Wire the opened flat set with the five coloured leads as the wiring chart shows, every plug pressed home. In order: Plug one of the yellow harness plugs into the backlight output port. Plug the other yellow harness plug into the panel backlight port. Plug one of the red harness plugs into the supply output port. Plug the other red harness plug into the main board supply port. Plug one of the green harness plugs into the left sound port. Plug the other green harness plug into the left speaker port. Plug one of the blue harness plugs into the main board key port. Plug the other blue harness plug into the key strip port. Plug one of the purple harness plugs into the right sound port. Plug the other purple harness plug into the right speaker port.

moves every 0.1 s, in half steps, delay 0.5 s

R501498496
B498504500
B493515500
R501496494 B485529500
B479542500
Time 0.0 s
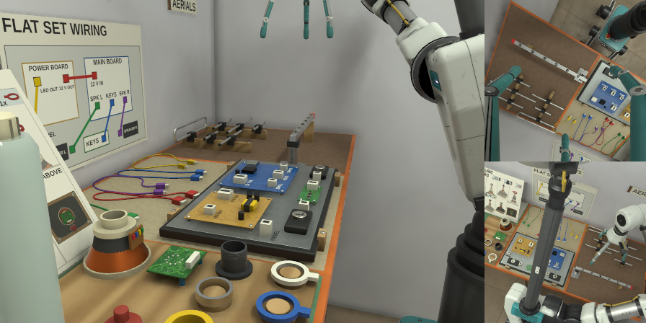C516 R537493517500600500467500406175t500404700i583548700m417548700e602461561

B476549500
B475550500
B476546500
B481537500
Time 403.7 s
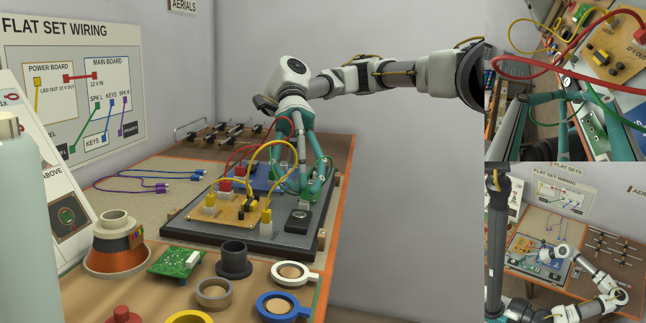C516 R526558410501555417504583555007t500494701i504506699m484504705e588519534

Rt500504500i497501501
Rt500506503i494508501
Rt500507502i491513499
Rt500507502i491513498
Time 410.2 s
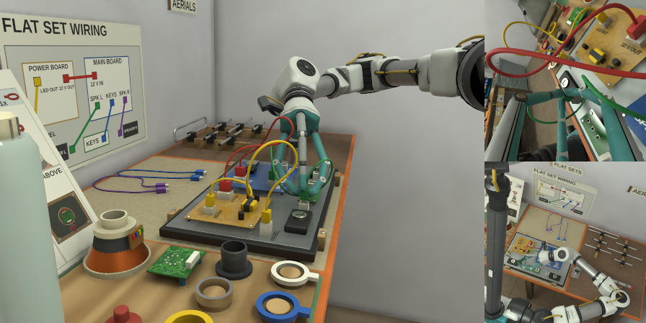C516 R526559410494556417508583556008t500491700i508502702m485500704e591518535

hold
hold
R501502496
R501502494
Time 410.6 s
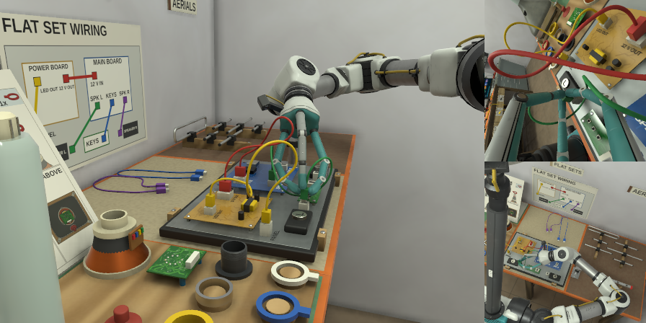C516 R526558410494556417509583556006t500494699i507504700m485501704e590518535

hold
R503504495
hold
hold
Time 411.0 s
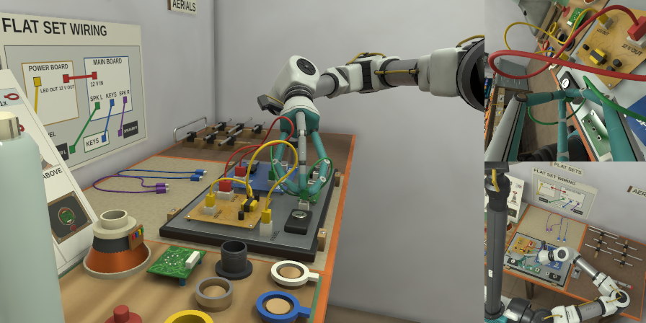C516 R526558410495556417509583556006t500495699i507504700m485502704e590518535

hold
R501502496
R501502494
hold
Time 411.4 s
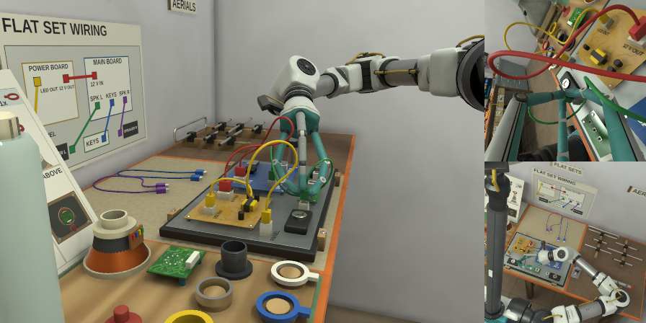C516 R526558409495556418509583556006t500495699i507504700m485502705e590518535

R501504496
hold
hold
hold
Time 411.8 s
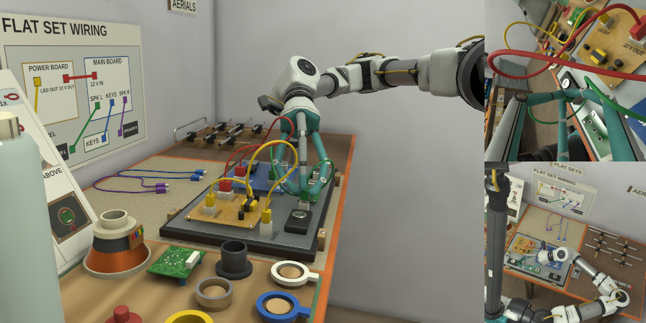C516 R526558409494556417509583556006t500495699i507504700m486502704e590518535

R502506499
R502510500
hold
hold
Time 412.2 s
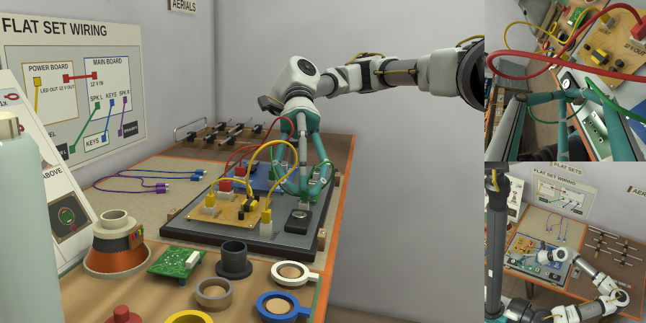C516 R526558409494556418508583556006t500495699i507504700m486502704e589518534

Rt500501500i498501500
Rt500501501i497501500
Rt500503500i495502500
Rt500506499i493502499
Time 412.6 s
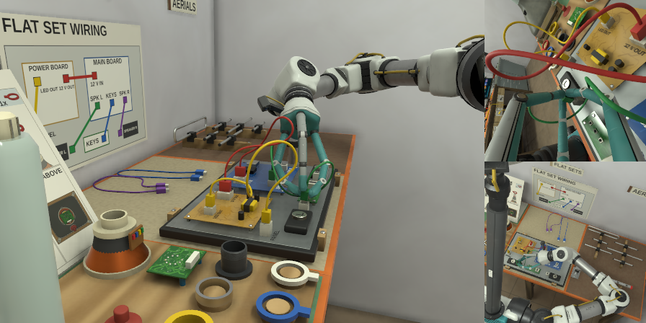C516 R526559409494556417508583556006t500494699i507503700m486502704e589518534

Rt500509497i492503499
R501504502494500500500t500512496i491503498
R501508504486500499500
R502510509478500497500
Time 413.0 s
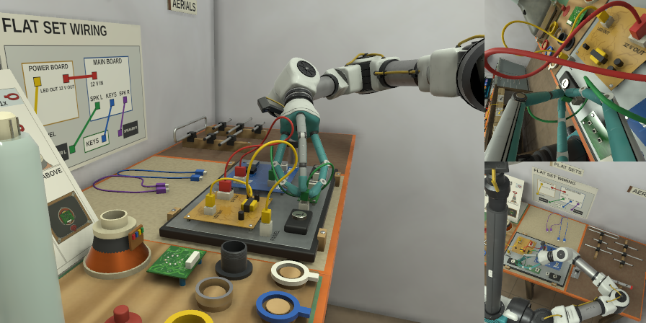C516 R526559409494556417508583556008t500491700i507503700m485500704e590519535

R502512509474500498500
R501512511474500498500
R502512509474502498500
R502512507
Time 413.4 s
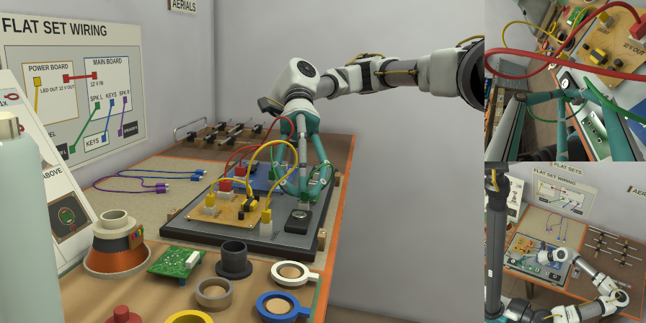C516 R526559409494556417508583555007t500492700i506504700m485500704e590519535

R503510503490500500500
hold
R502510499499500498500
hold
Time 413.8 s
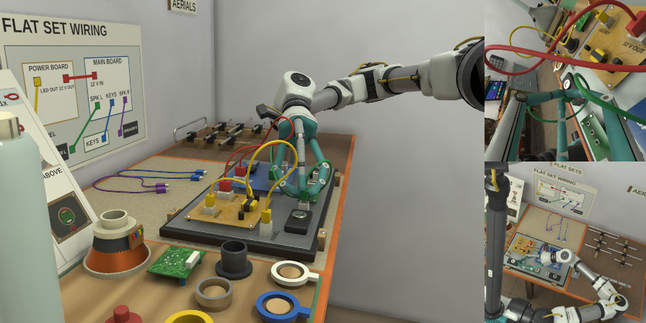C516 R526559410495545411509589544007t500492700i506504700m485500704e595526535

R504512499
hold
R505510497503500497500
R503502495509500496500e487480503
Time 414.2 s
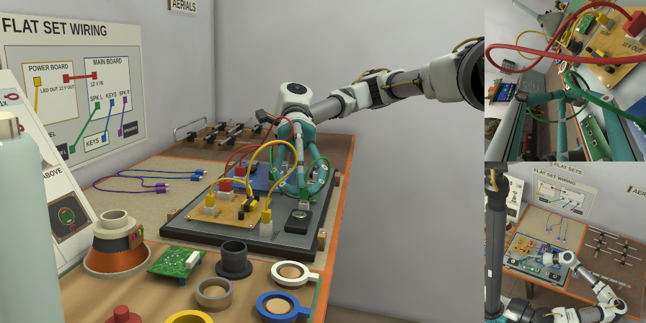C516 R525559410495537407509593537007t500494700i505506700m485501704e598529535

R500496492516500496500
R496490491519500497500t500501499i500497499
R498492491517500496500t500501499i500496498
Ri500493497
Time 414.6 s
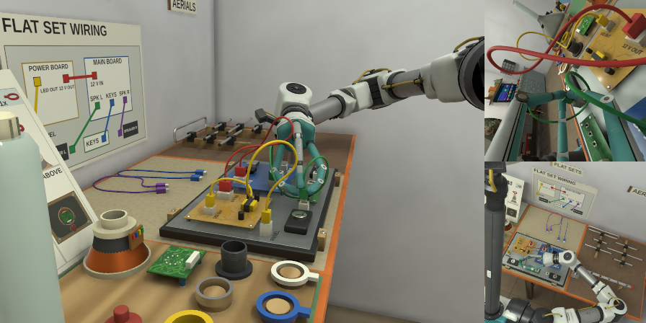C516 R525558410494537407509593537006t500495699i505507700m484502705e598530535

Ri498494497
Ri496496498
Ri494501500
hold
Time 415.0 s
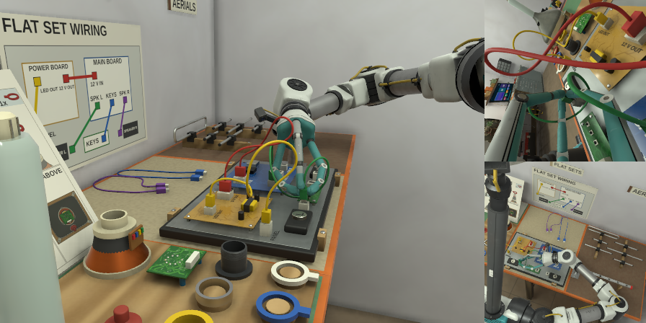C516 R525559410495542409511590542007t500494700i506506700m485501704e595526535

hold
Ri498506501
R501498496t500502501i497509501
R503496497i495511501
